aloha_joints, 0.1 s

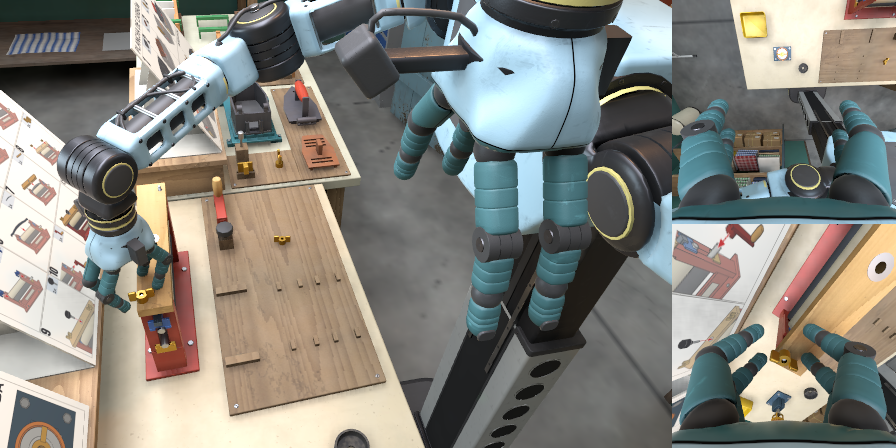R joints 70 8 -85 53 72 -80 -172, 561 -50 1012, 1 0 -100, -79 -61 0, 40, tips 19 -28 131, 19 28 131, -19 28 131, -19 -28 131. L joints 169 72 -119 124 -44 116 -34, 272 282 1418, 0 0 -100, 0 -100 0, 112, tips 19 66 131, 19 -66 131, -19 -66 131, -19 66 131. Torso joints 899. Base. Camera 418 487 1636, -21 -69 -69, -97 22 7
[2.948, 1.263, -2.086, 2.160, -0.771, 2.018, -0.590, 1.00, 0.019, 0.066, 0.131, 0.019, -0.066, 0.131, -0.019, -0.066, 0.131, -0.019, 0.066, 0.131, 1.220, 0.132, -1.479, 0.919, 1.255, -1.391, -3.002, 0.35, 0.019, -0.028, 0.131, 0.019, 0.028, 0.131, -0.019, 0.028, 0.131, -0.019, -0.028, 0.131, 0.899, 0.000, 0.000, 0.000]

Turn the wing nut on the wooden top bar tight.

[2.948, 1.263, -2.086, 2.160, -0.771, 2.018, -0.590, 1.00, 0.019, 0.066, 0.131, 0.019, -0.066, 0.131, -0.019, -0.066, 0.131, -0.019, 0.066, 0.131, 1.220, 0.132, -1.478, 0.918, 1.256, -1.391, -3.000, 0.30, 0.019, -0.022, 0.131, 0.019, 0.023, 0.131, -0.019, 0.022, 0.131, -0.019, -0.022, 0.131, 0.899, 0.000, 0.000, -0.001]
